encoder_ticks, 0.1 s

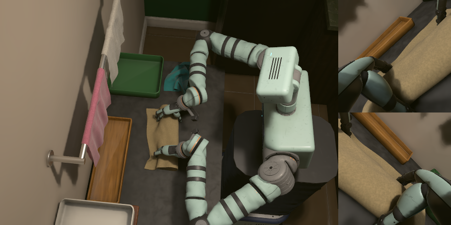R joints 77 47 -67 124 71 -105 123, 485 -53 17, 4 9 -99, 100 5 5, 81, tips 13 -9 103, 18 88 105, 3 89 105. L joints 70 54 -60 131 73 -111 126, 474 107 17, 6 -8 -100, -100 -5 -5, 81, tips 13 9 103, 18 -88 104, 3 -89 105. Torso joints 183. Base. Camera 439 671 1471, 3 -46 -89, -100 -9 2
2928,2588,1290,3461,2861,850,3444,81,13,-9,103,18,88,105,3,89,105,2839,2665,1362,3537,2877,780,3485,81,13,9,103,18,-88,104,3,-89,105,183,0,0,2048

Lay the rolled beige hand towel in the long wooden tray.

2928,2588,1290,3461,2861,850,3443,63,13,4,105,18,75,106,3,77,105,2839,2665,1362,3537,2877,780,3485,57,13,-7,104,18,-75,105,3,-75,105,183,0,0,2048
